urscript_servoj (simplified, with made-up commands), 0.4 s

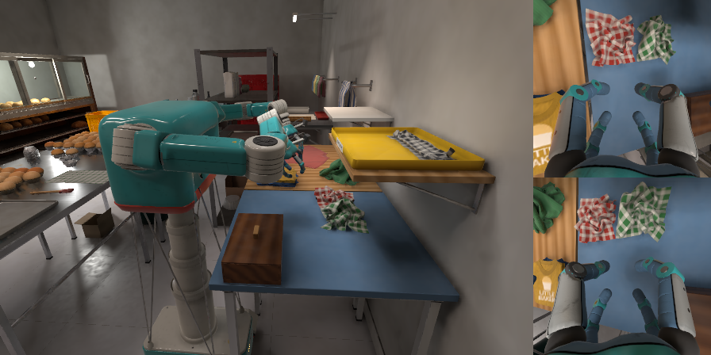R joints 85 20 -66 103 -120 83 53, 433 74 214, 40 28 -87, -60 -64 -48, 50, tips 0 -31 123, 32 0 123, 0 32 123, -31 0 123. L joints 40 79 -30 127 -100 70 10, 436 294 212, 40 -29 -87, 60 -63 49, 50, tips 0 32 123, 31 0 123, 0 -32 123, -32 0 123. Torso joints 460. Base. Camera 427 -879 567, -10 92 -38, 100 10 -2
right: servoj([1.4757, 0.3554, -1.1605, 1.7980, -2.0956, 1.4553, 0.9206])
right: rq_move(155)
right: set_thumb([0.000, -0.031, 0.123])
right: set_index([0.032, 0.000, 0.123])
right: set_middle([0.000, 0.032, 0.123])
right: set_ring([-0.031, 0.000, 0.123])
left: servoj([0.6956, 1.3810, -0.5294, 2.2103, -1.7378, 1.2246, 0.1714])
left: rq_move(154)
left: set_thumb([0.000, 0.032, 0.123])
left: set_index([0.031, 0.000, 0.123])
left: set_middle([0.000, -0.032, 0.123])
left: set_ring([-0.032, 0.000, 0.123])
set_torso([0.460])
set_base([0.000, 0.000, 0.0000])

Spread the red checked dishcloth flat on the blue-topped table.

right: servoj([1.4984, 0.3585, -1.1428, 1.8093, -2.0857, 1.4762, 0.9267])
right: set_thumb([0.000, -0.032, 0.123])
right: set_middle([0.000, 0.031, 0.123])
left: servoj([0.6973, 1.3857, -0.4853, 2.2207, -1.7205, 1.2501, 0.1746])
left: rq_move(153)
set_torso([0.413])
set_base([0.000, 0.000, -0.0003])
